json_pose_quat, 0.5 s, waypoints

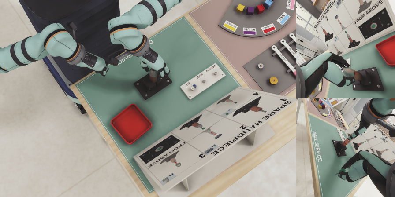R 389 -87 77, 4 3 -100, 83 55 5, 2, tips 12 28 104, 13 48 105, 6 38 53. L 495 43 106, 1 1 -100, -86 -50 -1, 29, tips 12 -18 104, 20 -60 105, 5 -60 106. Base. Camera 835 -232 1234, -24 18 -95, 58 82 1
{"right": {"position": [0.389, -0.087, 0.077], "rotation": [0.012, 0.473, 0.881, 0.024], "gripper": 0.002, "thumb": [0.012, 0.028, 0.104], "index": [0.013, 0.048, 0.105], "middle": [0.006, 0.038, 0.053]}, "left": {"position": [0.495, 0.043, 0.106], "rotation": [0.004, -0.867, 0.498, -0.001], "gripper": 0.029, "thumb": [0.012, -0.018, 0.104], "index": [0.020, -0.060, 0.105], "middle": [0.005, -0.060, 0.106]}, "base": [0.000, 0.000, 0.000]}

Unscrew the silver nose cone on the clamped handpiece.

{"right": {"gripper": 0.000, "thumb": [0.013, 0.036, 0.102], "index": [0.014, 0.040, 0.102]}, "left": {"position": [0.494, 0.043, 0.105], "rotation": [0.002, -0.619, 0.785, 0.001], "thumb": [0.013, -0.018, 0.104], "middle": [0.005, -0.060, 0.105]}}
